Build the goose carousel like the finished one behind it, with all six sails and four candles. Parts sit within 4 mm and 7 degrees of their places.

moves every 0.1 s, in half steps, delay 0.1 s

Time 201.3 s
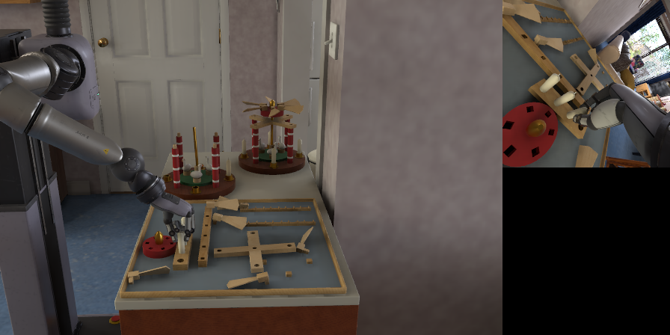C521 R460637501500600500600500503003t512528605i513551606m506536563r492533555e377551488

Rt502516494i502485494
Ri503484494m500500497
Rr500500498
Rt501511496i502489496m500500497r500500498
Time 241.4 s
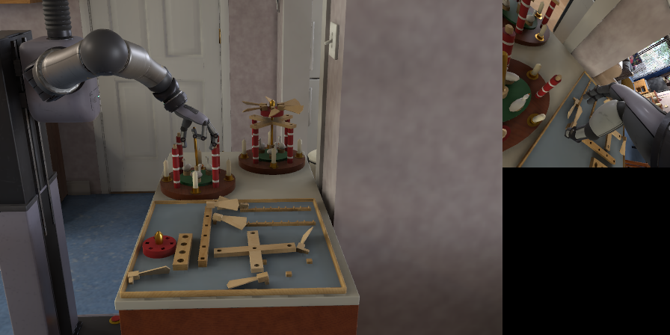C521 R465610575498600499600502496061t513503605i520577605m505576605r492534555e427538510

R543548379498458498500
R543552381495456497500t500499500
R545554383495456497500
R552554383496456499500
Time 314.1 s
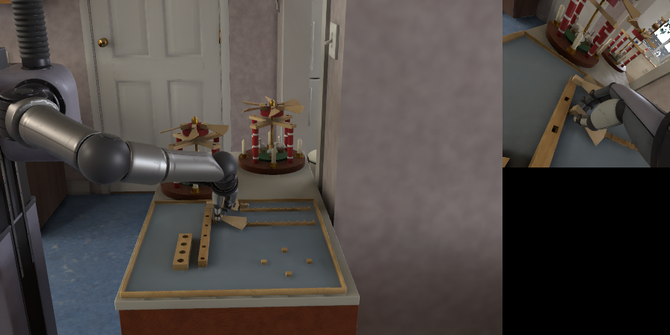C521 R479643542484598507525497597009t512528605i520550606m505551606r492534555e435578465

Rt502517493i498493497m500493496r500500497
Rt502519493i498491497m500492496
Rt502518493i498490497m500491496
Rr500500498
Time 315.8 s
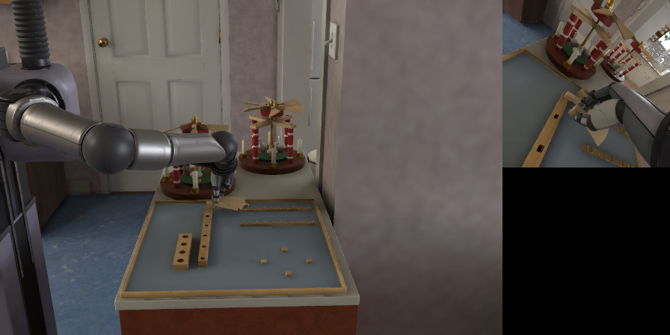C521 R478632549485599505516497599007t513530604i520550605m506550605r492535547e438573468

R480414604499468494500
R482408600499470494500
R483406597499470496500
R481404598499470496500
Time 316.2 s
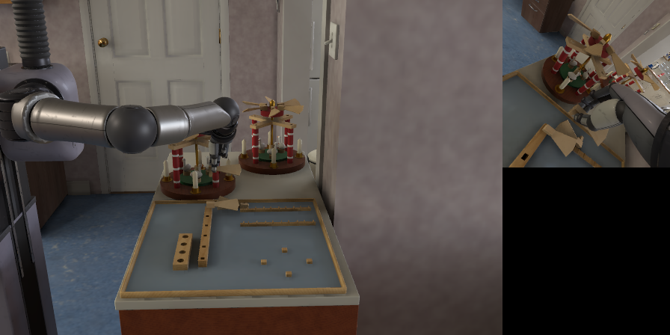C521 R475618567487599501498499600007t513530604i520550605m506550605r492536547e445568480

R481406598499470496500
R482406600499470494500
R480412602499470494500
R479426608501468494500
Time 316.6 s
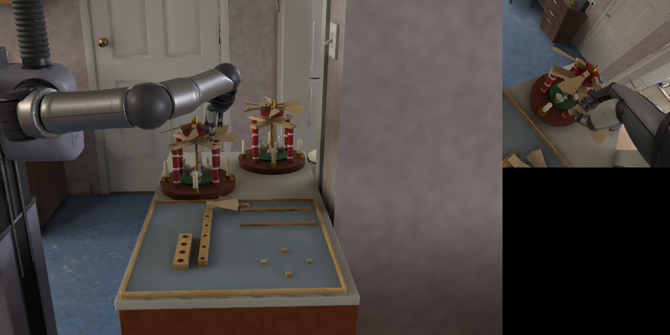C521 R472602583490599498480500598007t513530604i520550605m506550605r492536547e450561496

R477444617501464494500
R476472621501462494500
R477496617501464494500
R481524588501474494500
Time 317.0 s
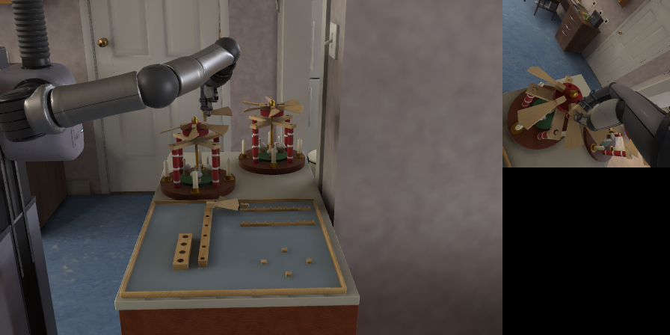C521 R469591602494600496460501592007t513530604i520550605m506550605r492536547e450556518

R488538551501484496500
R496532519
R499518504
hold
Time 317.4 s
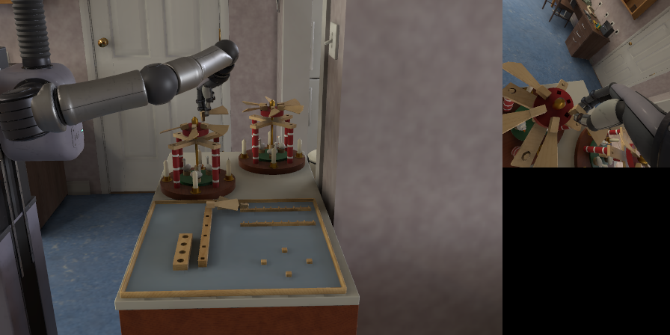C521 R467596614497600496449502586007t513530604i520550605m506550605r492536547e448559532

hold
hold
hold
hold
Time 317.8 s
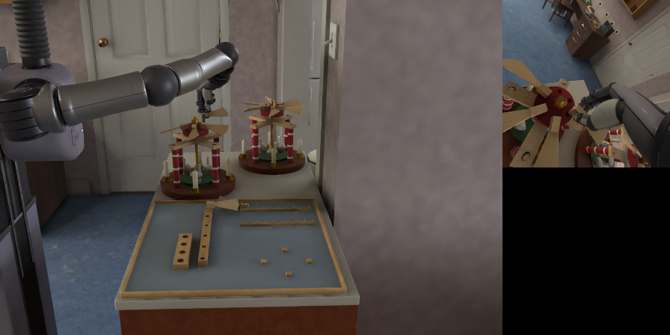C521 R467597614497600496449502586007t513530604i520550605m506550605r492536547e448560532

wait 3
R499500496
R501502494500496502500
R503506493
R501508496502496502500
R500508498
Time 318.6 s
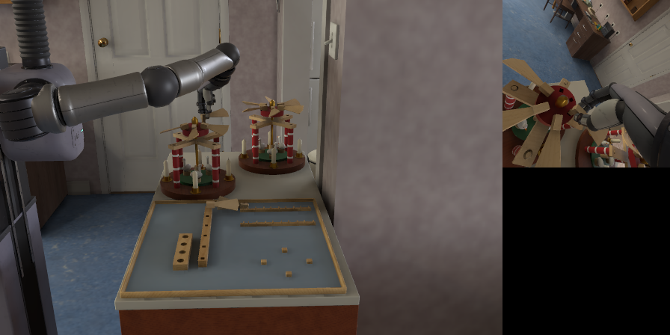C521 R467597613496600496448501585007t513530604i520550605m506550605r492536547e448560532

R498510498
R498510500
R498512500
R498510500
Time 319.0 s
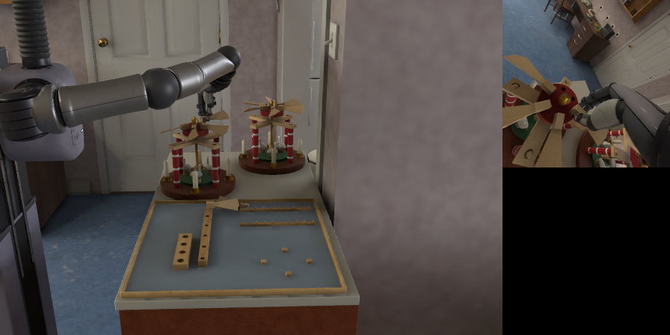C521 R467599613496600497447500585007t513530604i520550605m506550605r492536547e448561531

R498510500
R498508500
hold
hold
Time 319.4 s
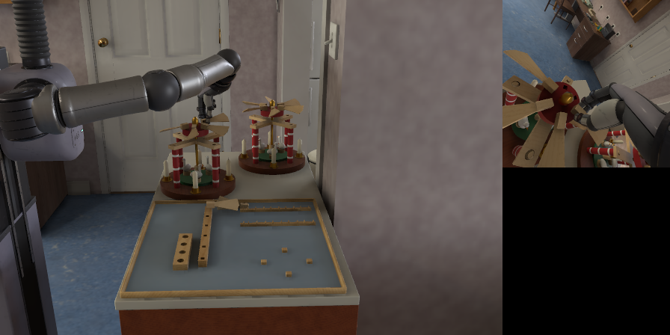C521 R467601613496600497447500585007t513530604i520550605m506550605r492536547e448562531

R498500500
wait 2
Rt501509497i500495498m499496498
Rt500501500i500499500m500499500
Rt500499500i500502500m500501500
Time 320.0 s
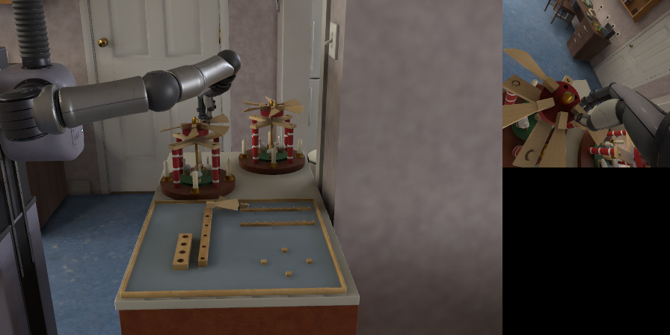C521 R467601613496600497447500585008t513530604i520550605m505550605r492536547e448562531

Rt500498500i499503500m500503500
Rt500497500i500504500m500504500
Rt500494500i500505500m500505500r500499502
Rt500495500m500503500r500499504
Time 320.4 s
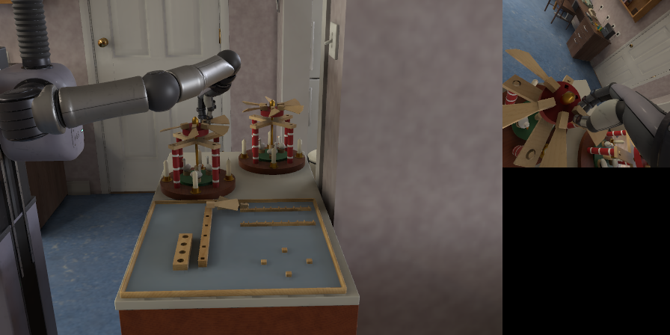C521 R467601613496600497447500585014t512527605i520554605m505554605r492536547e448563531

Ri500502500r500498505
Rr500499505
Rr500500504
R498490500
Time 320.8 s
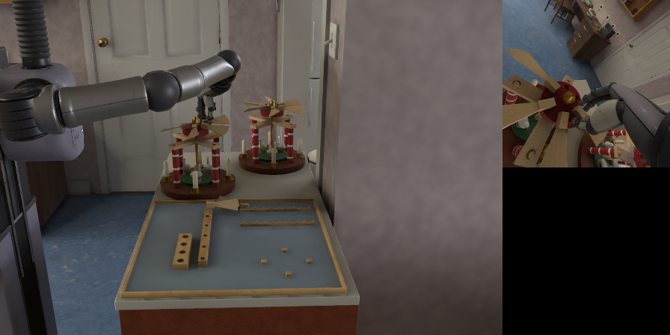C521 R467601613496600497447500585021t512523605i520556605m505556605r492534553e448563531

R498474500
R498456498t500498500i500501500m500502500r500500501
R498444498
R498442498
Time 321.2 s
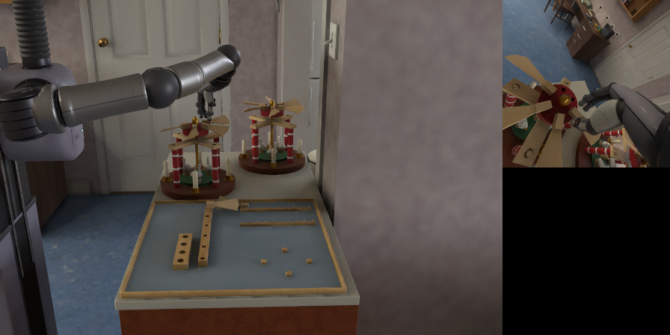C521 R467597613496600497447500585022t512522605i520557605m505557605r492534555e448561531

R498444500
R498456500
R498474500
hold
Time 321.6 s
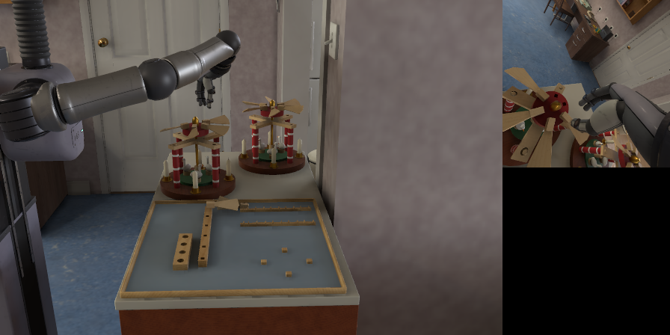C521 R467588613496600497447500585024t512521605i520557605m506558605r492534555e447556533

hold
hold
hold
B500505500
B500514500
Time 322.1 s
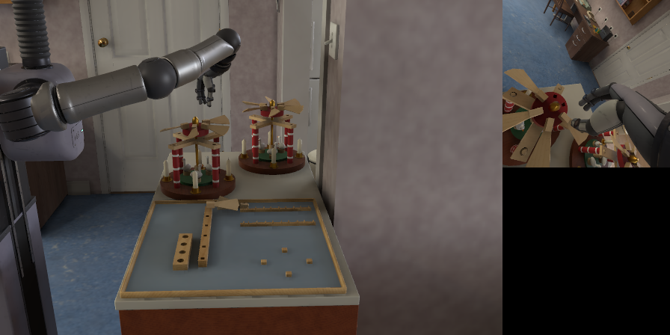C521 R467588613496600497447500585024t512521605i520557605m506558605r492534555e447556533

B500525500
R498500509498502500500 B500535500
B500545500
B500553500
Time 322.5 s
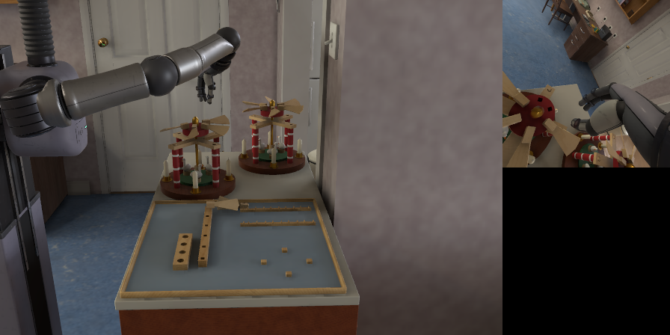C521 R467588623496600497448500585024t512521605i520557605m506558605r492534555e447556542

B500559500
B500564500
R498500502 B500569501
B500571501
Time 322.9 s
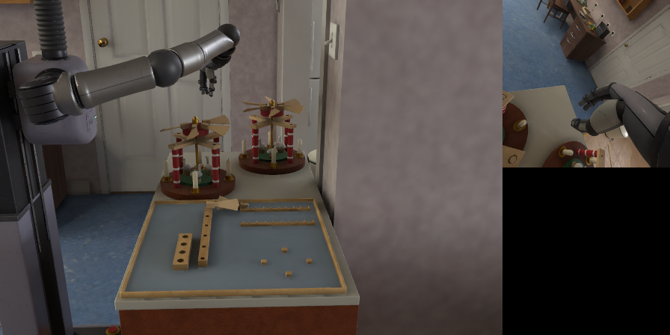C521 R466587648496600497448500585024t512521605i520557605m506558605r492534555e446556565

B500572500
B500571500
B500569500
B500565500
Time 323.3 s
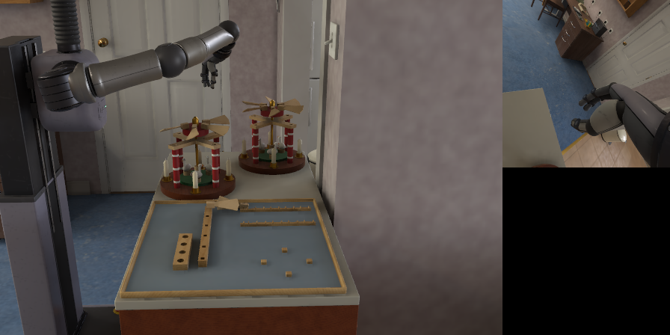C521 R465588679496600497448501585024t512521605i520557605m506558605r492534555e445556595

B500560500
B499553500
B499545500
B500535500
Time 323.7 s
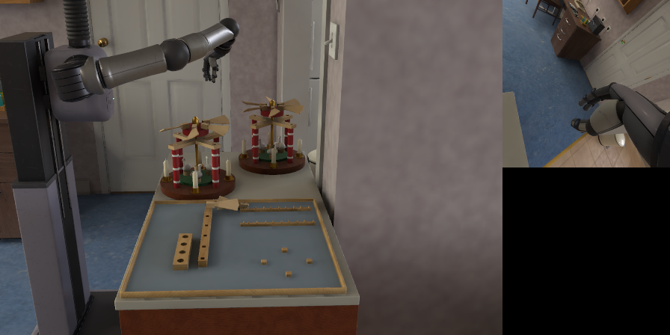C521 R464588703496600497448501585024t512521605i520557605m506558605r492534555e444556620

B500526501
B500516501
hold
hold
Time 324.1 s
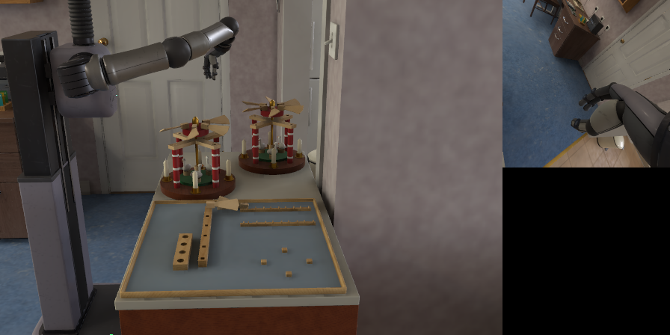C521 R464588713496600497448501585024t512521605i520557605m506558605r492534555e444556632

hold
hold
hold
R500506478500502500500
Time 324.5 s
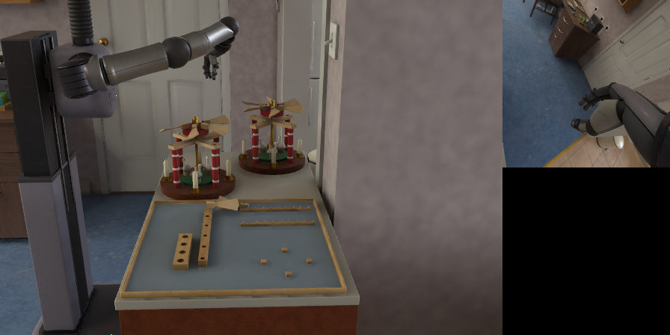C521 R464588712496600497448500585024t512521605i520557605m506558605r492534555e444556632

R502512449500504500500
R506522409502508500500
R507528384502512500500
R508530368500514500500
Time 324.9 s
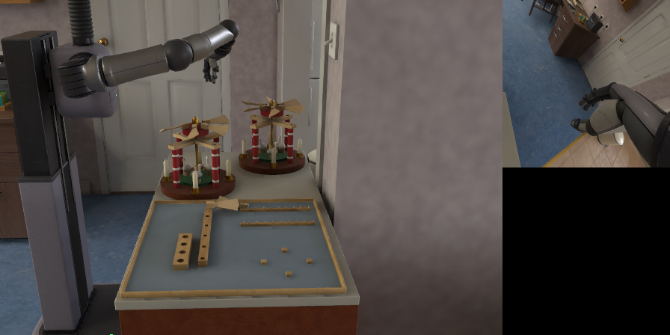C521 R465590703496600498450500587024t512521605i520557605m506558605r492534555e446556623

R506528360500514500500
R506524358500514500500
R505520356500514502500
R506510358500514502500
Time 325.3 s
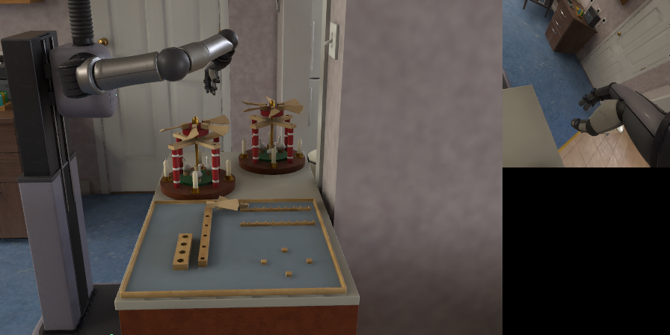C521 R466595679496600499458500591024t512521605i520557605m506558605r492534555e447559598

R506500358500514502500
R506490358500514500500e444512387
R508484358500514500500
R508480358500514500500
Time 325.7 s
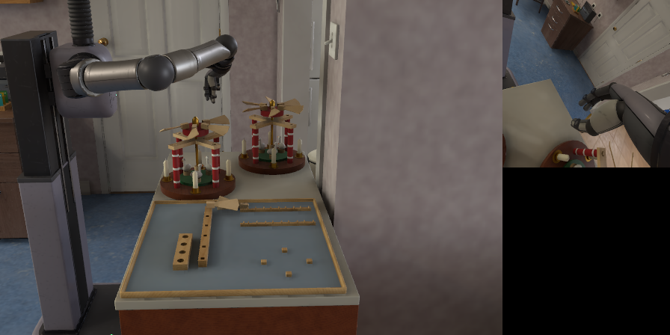C521 R468595654496600500466499594024t512521605i520557605m506558605r492534555e440560576

R508480358500514500500
R508482360500514500500
R506488360500514500500
R508494360500514500500
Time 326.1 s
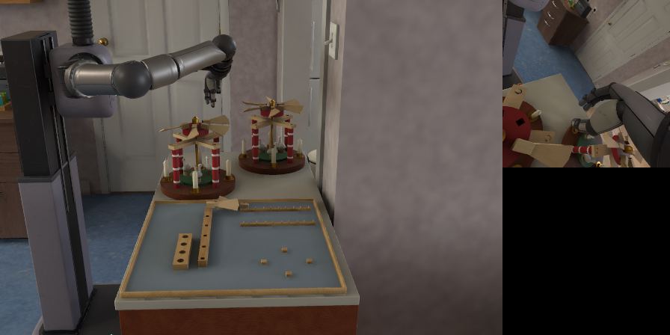C521 R470592629496600501474498597024t512521605i520557605m506558605r492534555e428562560

R508504358498514500500
R506518360498514500500
R505532362498514500500
R504548369500512500500e447526468
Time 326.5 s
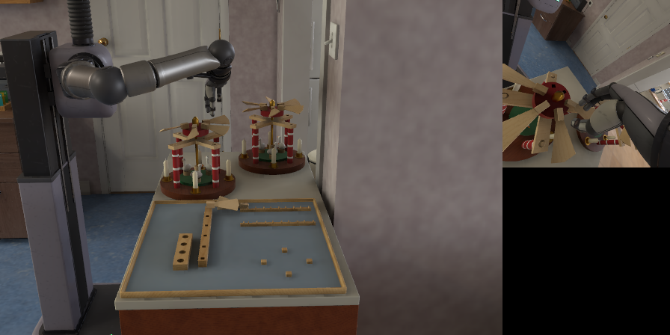C521 R471594605496600501482498598024t512521605i520557605m506558605r492534555e417563551

R505560373500512500500e454528475
R504574379500510500500
R503584385500510500500
R501594394500510500500
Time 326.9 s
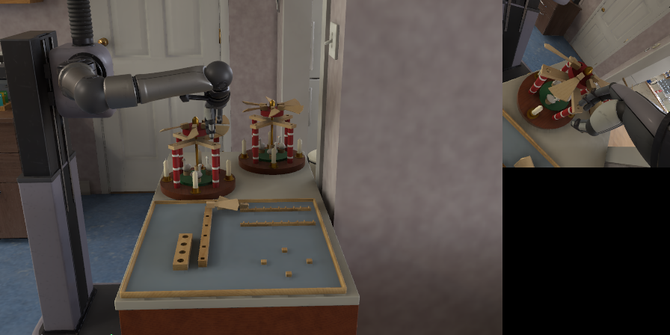C521 R473604583496600503489497599024t512521605i520557605m506558605r492534555e408567546

R502600400498510500500
R501602406498508500500
R501600416498508498500
R500590441
